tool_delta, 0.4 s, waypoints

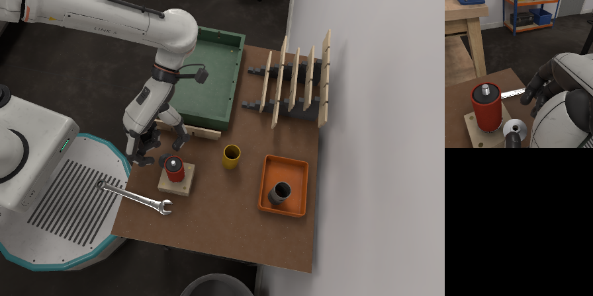R -99 697 268, 26 86 -44, -83 -3 -55, 31, tips 23 30 158, 23 103 159, 9 62 105, -14 57 94, -30 55 84. Camera 772, 6 92 39, 100 -7 0

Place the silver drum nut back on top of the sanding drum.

R479498544501499500501t500500501i501500500m500500500r500500500l500501500
